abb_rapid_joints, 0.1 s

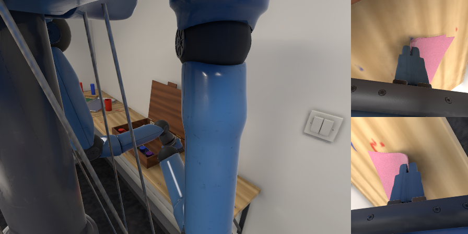R joints -43 -18 109 -28 -93 4, 321 -134 33, 29 -37 -89, -54 70 -46, 2. L joints -21 3 89 15 -69 -123, 490 -1 33, 28 -36 -89, 55 -70 46, 2. Torso joints 770. Base. Camera -232 -308 627, 82 40 -40, 45 -89 5
T_ROB_R: MoveAbsJ [-42.6,-18.2,109.5,-27.6,-93.3,3.7], vmax, fine, tool0;
T_ROB_R: g_MoveTo 2.2;
T_ROB_L: MoveAbsJ [-21.4,3.0,89.4,14.7,-69.4,-123.2], vmax, fine, tool0;
T_ROB_L: g_MoveTo 2.1;
Set_torso [769.7];
Set_base [0.0,0.0,0.0];

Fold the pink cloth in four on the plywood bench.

T_ROB_R: MoveAbsJ [-47.0,-17.6,106.8,-28.7,-93.5,8.5], vmax, fine, tool0;
T_ROB_R: g_MoveTo 24.2;
T_ROB_L: MoveAbsJ [-20.0,0.5,89.7,16.1,-66.3,-125.2], vmax, fine, tool0;
T_ROB_L: g_MoveTo 24.1;
Set_base [-0.1,0.1,0.0];
